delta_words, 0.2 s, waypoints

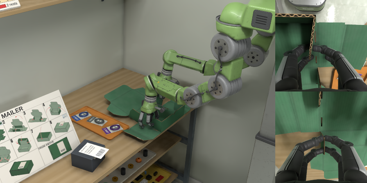R 163 1021 1859, -14 99 4, -60 -6 -80, 0, tips 19 1 142, 18 14 143, -18 13 144, -18 0 138. L 82 1070 1619, -5 100 -7, -63 -8 -77, 0, tips 19 -16 131, 18 -31 147, -18 -29 146, -18 19 146. Base. Camera 1091, 1 47 88, 100 -3 0

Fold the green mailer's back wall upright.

R right 7 down 1 near 6 tipaway 5 tipleft 7t500519487i500479490m500480490r500514490 L right 2 down 9 near 3 tipnear 1 tipleft 1t500486484i500513500m500500500r500501501 B500500500
